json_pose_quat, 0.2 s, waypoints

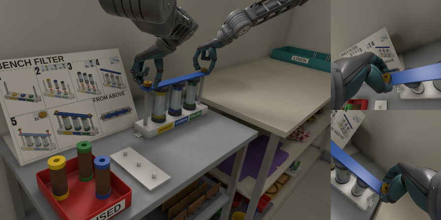R 261 -214 200, 1 -1 -100, 99 13 0, 38, tips 14 21 124, 24 73 125, 6 74 125, -10 40 66. L 260 94 200, 0 -1 -100, -94 -35 1, 38, tips 15 -20 124, 23 -73 125, 7 -73 125, -10 -40 66. Base. Camera -324 630 487, 61 -66 -44, -70 -70 9
{"right": {"position": [0.261, -0.214, 0.200], "rotation": [0.007, 0.658, 0.753, -0.004], "gripper": 0.038, "thumb": [0.014, 0.021, 0.124], "index": [0.024, 0.073, 0.125], "middle": [0.006, 0.074, 0.125], "ring": [-0.010, 0.040, 0.066]}, "left": {"position": [0.260, 0.094, 0.200], "rotation": [0.007, 0.822, -0.570, 0.002], "gripper": 0.038, "thumb": [0.015, -0.020, 0.124], "index": [0.023, -0.073, 0.125], "middle": [0.007, -0.073, 0.125], "ring": [-0.010, -0.040, 0.066]}, "base": [0.000, 0.000, 0.000]}

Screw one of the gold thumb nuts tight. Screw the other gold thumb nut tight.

{"right": {"position": [0.260, -0.214, 0.200], "rotation": [0.002, 0.476, 0.879, -0.004], "thumb": [0.014, 0.020, 0.124], "ring": [-0.010, 0.040, 0.065]}, "left": {"position": [0.260, 0.095, 0.201], "rotation": [0.004, 0.931, -0.366, 0.000], "ring": [-0.010, -0.041, 0.065]}}
